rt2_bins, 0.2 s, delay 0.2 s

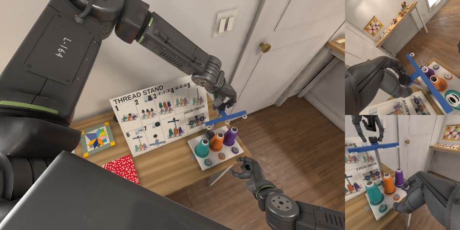R 365 -120 158, 18 63 -76, 96 -27 0, 24, tips 12 13 104, 12 64 105, 5 36 63, -8 34 55, -18 33 50. L 521 -4 268, -2 2 -100, -66 75 3, 41, tips 13 -13 104, 20 -66 105, 5 -66 105, -8 -34 55, -18 -33 50. Base. Head 23 56. Camera 119 25 741, 51 22 -83, 39 -92 0

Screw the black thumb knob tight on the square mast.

0 128 128 128 128 128 128 177 128 128 128 128 128 128 128 128 128 128 128 128 128 128 128 128 128 129 128 127 167 147 128 128 128 128 129 128 128 130 128 127 128 128 128 128 128 128 128 128 128 128
